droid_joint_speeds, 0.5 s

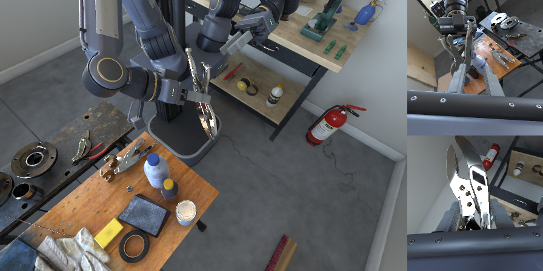R joints 38 1 -11 101 43 86 23, 370 -354 328, 46 73 -50, -83 15 -53, 53. L joints -22 31 22 95 49 43 51, 350 -209 384, -18 -91 -38, -75 38 -55, 30. Torso joints 516. Camera 579 -636 717, -28 44 -86, 77 63 7

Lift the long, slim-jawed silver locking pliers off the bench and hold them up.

[-0.07, -0.09, 0.06, 0.32, 0.20, -0.21, 0.17, 0.61, 0.05, 0.00, 0.13, 0.10, 0.27, -0.17, -0.14, 0.73, 0.000]
